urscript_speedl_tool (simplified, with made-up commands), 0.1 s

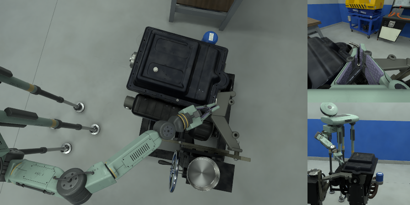R 249 868 128, 86 31 40, 42 0 -91, 4. Camera 1885, 0 99 17, 100 0 0

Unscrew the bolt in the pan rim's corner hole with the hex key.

speedl(in_tool([0.011, 0.013, 0.002, 0.52, 0.04, -0.11]), a=5)
rq_move(255)
